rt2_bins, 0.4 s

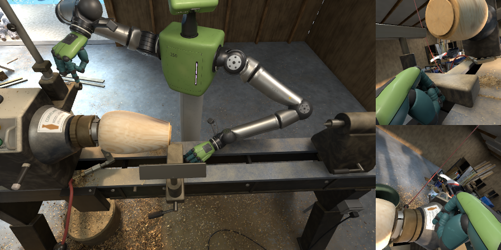R 512 -211 423, 24 -6 -97, 97 -6 25, 0, tips 21 44 80, 17 47 124, 6 43 75, -10 40 67, -22 39 60. L 430 135 21, 32 -64 -70, -81 21 -55, 0, tips 21 -44 80, 18 -41 122, 7 -44 74, -10 -40 66, -22 -39 60. Camera 870 317 812, -61 -24 -76, -37 93 1

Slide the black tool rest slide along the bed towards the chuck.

0 128 128 128 128 128 128 255 128 128 128 128 128 128 128 128 128 128 128 128 128 128 128 151 75 128 122 125 109 255 128 128 128 127 124 129 128 128 128 128 128 128 128 128 128
